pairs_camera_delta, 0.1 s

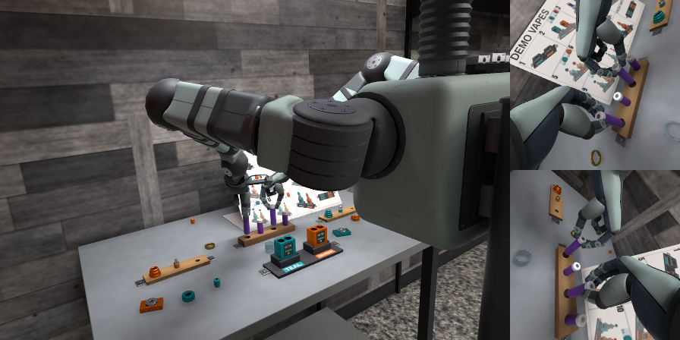R 55 112 1016, 6 97 24, -97 0 24, 10, tips 13 28 104, 21 50 105, 5 51 105, -8 34 49. L -28 129 965, 8 97 24, 2 24 -97, 10, tips 13 -28 104, 20 -50 105, 6 -52 104, -8 -34 51. Base. Camera 451, -7 -97 -24

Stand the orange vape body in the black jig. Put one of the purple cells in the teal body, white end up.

R: position x=+6 y=-11 z=-10 rotation rx=-0.3 ry=-4.2 rz=-1.1 grip=-10 thumb thumb_x=+2 thumb_y=+16 thumb_z=-5 index index_x=-2 index_y=-8 index_z=-3 middle middle_x=+0 middle_y=-8 middle_z=-4 ring ring_x=+0 ring_y=+0 ring_z=-1 | L: position x=+10 y=-15 z=-22 rotation rx=-0.3 ry=-3.5 rz=-0.9 grip=-10 thumb thumb_x=+2 thumb_y=-17 thumb_z=-7 index index_x=-2 index_y=+10 index_z=-4 middle middle_x=-1 middle_y=+9 middle_z=-4 ring ring_x=+0 ring_y=+0 ring_z=-2 | base forward=+0 left=+0 turn_left=+0.0
